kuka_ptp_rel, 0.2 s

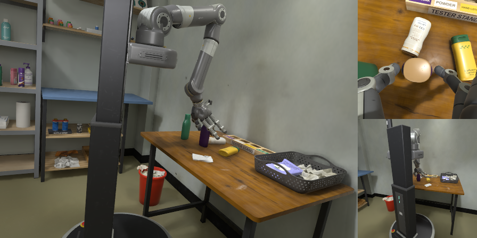R joints -30 66 -1 131 13 -57 108, 441 206 851, 45 26 -86, 47 -88 -2, 75, tips 0 -50 176, 30 125 157, 0 48 178, -30 124 157. Torso joints 968. Base. Camera -46 -1096 1162, 23 95 -19, 97 -21 13

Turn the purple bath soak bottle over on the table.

PTP_REL {A1 -0.16, A2 -3.63, A3 -0.31, A4 -3.07, A5 -6.56, A6 17.56, A7 -3.29}
GRIP(75.8)
